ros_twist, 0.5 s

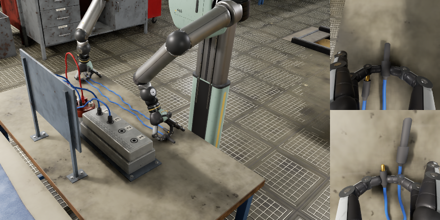R 436 -530 861, -6 -21 -98, -100 -1 7, 7, tips 0 -15 128, 23 95 136, 0 10 130, -23 97 134. L 424 212 863, -10 52 -85, 99 3 -10, 13, tips 0 18 127, 23 -89 140, 0 -13 130, -23 -99 132. Base. Camera 1306 1122 1838, -58 -61 -54, -75 66 5

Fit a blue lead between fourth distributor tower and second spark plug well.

right_twist: {linear: {x: 0.001, y: 0.014, z: 0.072}, angular: {x: 0.00, y: 0.00, z: 0.00}}
right_gripper: {position: 0.000}
right_thumb: {thumb_x: 0.000, thumb_y: -0.007, thumb_z: 0.007}
right_index: {index_x: 0.000, index_y: -0.016, index_z: 0.010}
right_middle: {middle_x: 0.000, middle_y: 0.010, middle_z: 0.014}
right_ring: {ring_x: 0.000, ring_y: -0.017, ring_z: 0.009}
left_twist: {linear: {x: 0.000, y: -0.014, z: 0.072}, angular: {x: 0.00, y: 0.00, z: 0.00}}
left_gripper: {position: 0.000}
left_thumb: {thumb_x: 0.000, thumb_y: 0.010, thumb_z: 0.007}
left_index: {index_x: 0.000, index_y: 0.003, index_z: 0.000}
left_middle: {middle_x: 0.000, middle_y: -0.011, middle_z: 0.014}
left_ring: {ring_x: 0.000, ring_y: 0.012, ring_z: 0.007}
cmd_vel: {linear: {x: 0.000, y: 0.000}, angular: {z: 0.000}}
